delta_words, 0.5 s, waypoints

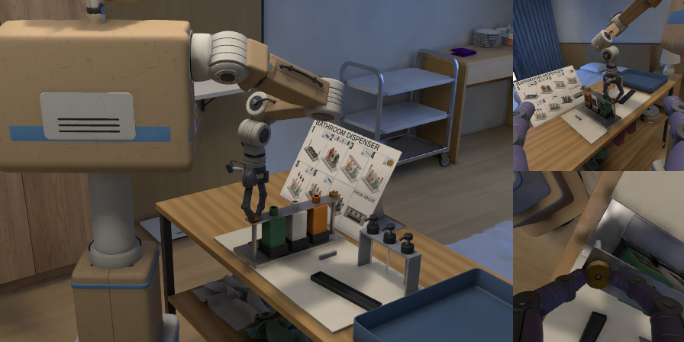R -5 803 1673, 0 100 0, 50 0 86, 20, tips 0 -19 146, 0 18 146. L -489 524 1802, 99 7 -15, -16 7 -99, 126, tips 0 75 146, 0 -74 147. Base. Camera 1784, 0 37 93, 100 0 0

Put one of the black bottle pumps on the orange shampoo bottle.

R left 2 up 1 away 1 tipaway 0 open 10t500494500i500505500 L left 1 tipaway 0
